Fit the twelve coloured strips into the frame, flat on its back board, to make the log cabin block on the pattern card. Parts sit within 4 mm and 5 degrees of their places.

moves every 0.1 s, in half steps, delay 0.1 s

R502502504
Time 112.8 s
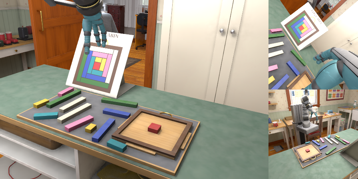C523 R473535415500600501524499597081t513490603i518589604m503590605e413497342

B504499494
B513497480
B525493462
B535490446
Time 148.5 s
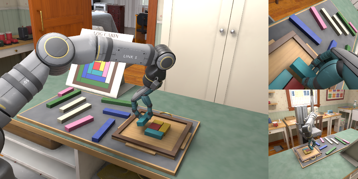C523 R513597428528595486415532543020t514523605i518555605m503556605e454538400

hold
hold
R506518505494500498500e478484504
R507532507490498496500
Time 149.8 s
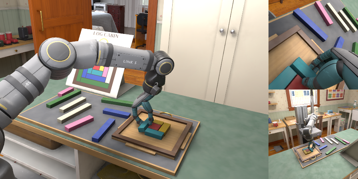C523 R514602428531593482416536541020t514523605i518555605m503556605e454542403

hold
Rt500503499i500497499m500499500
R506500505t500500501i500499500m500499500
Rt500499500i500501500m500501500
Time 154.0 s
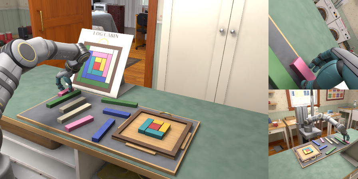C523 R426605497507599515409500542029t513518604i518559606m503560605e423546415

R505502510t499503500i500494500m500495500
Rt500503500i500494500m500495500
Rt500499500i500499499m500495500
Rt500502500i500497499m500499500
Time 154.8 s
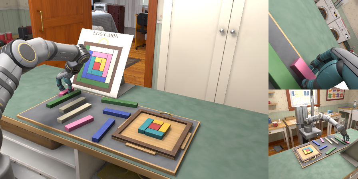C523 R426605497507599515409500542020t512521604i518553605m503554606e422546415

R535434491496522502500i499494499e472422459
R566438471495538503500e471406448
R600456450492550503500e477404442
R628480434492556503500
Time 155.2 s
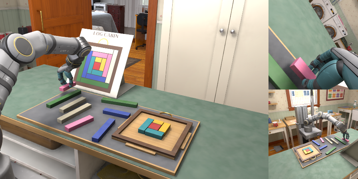C523 R430596495508599513413500550020t513521604i518553606m503554605e422540412

R640494426490560502500
R644500425489560501500
R644502425489562501500e500440449
R646502423489562498500e502450456
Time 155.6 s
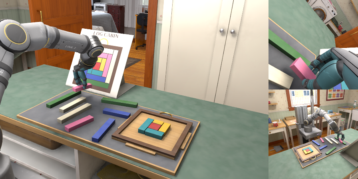C523 R450594483509599506433501575020t513521604i518553606m503554605e423531406

R644502425490562496500e502456462
R644500425488560495500e505464467
R647500425487560494500e510472474
R647502425486562495500e514480481
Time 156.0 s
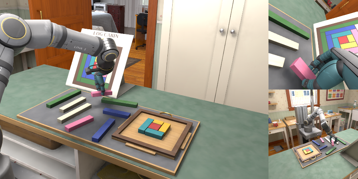C523 R473594470510599497462506592020t513521604i518553606m503554605e426528403

R647502425484562494500e518488486
R647500425484562494500e522496493
R649500426481560494500
R643500429481558494500
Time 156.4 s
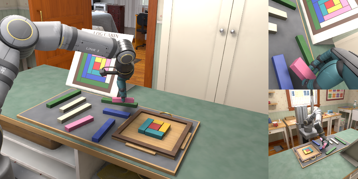C523 R495594457509599486495515599020t513521604i518553606m503554605e432530404

R638502432480556493500
R624504439481550494500
R609506450483542495500
R587512462486534498500e534518498
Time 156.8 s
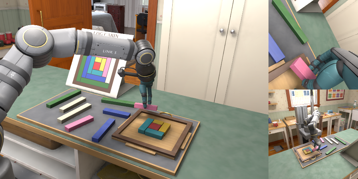C523 R517594444505596473526525593020t513521604i518553606m503554605e441536406

R565518475489526498500e518514500
R542520486491518498500
hold
hold
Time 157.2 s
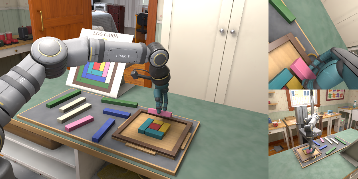C523 R528596438501594466542531586020t513521604i518553606m503554605e449543407

Rt500507499
hold
hold
R509516511495502509500
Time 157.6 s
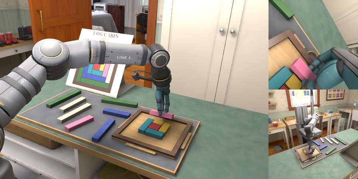C523 R528597438501594465543531585020t512521604i518552606m503554605e449544407

R512532513491504516500
R510536509
R506528500495502509500
R503516497
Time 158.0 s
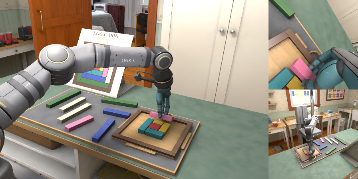C523 R529600438494592462542537583020t512520604i518552606m503554605e454548406

R504510501
hold
hold
hold
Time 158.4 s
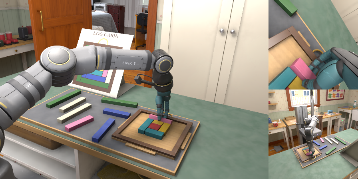C523 R528602437493592461542538582020t512521604i518552606m503554605e454548406

Rt501506499i500496499
R507500507t500502500i500499500m500499500
Rt500499500i500501500m500501500
Rt500499500i500501500m500502500
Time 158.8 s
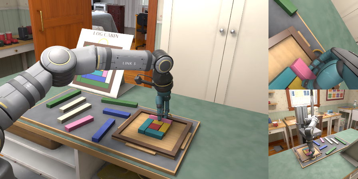C523 R528602437493592461542538583021t512520605i518553606m503553605e454548406

Rt500498500i500502500m500503500
R507496507t500498500i500503500m500504500
R507480507500498500500t500495500i500507500m500508500
R499464504503492500500t500490500i500513499m500515500
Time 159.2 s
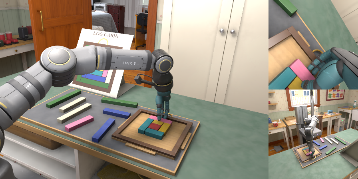C523 R528602438493592461542538583025t512518605i518555606m503556605e454548406

R469452499513476501500t501493500m500512500
R429452493524458500500t501497500m500506500
R385466488533440502500e381360459
R353484485537428503500e381358435
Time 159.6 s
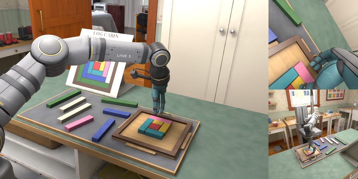C523 R522595437499595468530531590044t513511605i518567605m503568605e449541405

R336498483534420506500
R330504483532416509500
R329504485525414511500i500499500
R331504486521416513500
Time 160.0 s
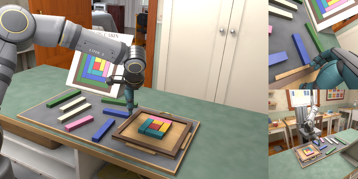C523 R496593435506599488488512599044t513511605i518568605m503568605e434523397

R336502488515418513500
R346504489511424512500e463444403
R368510489505432510500
R392520492502442507500
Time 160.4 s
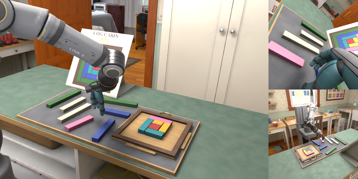C523 R470594433502600499447502585043t513511605i518567605m503568605e427513385

R426530496500456503500
R456536498500468503500
R480530501499480501500
hold
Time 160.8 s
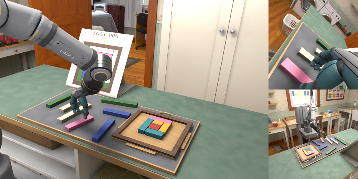C523 R457598431500600500428500569043t513511605i518567605m503568605e425512383

hold
hold
hold
R507520504t500503500i500497500m500497500
R507536504t500505500i500495500m500495500
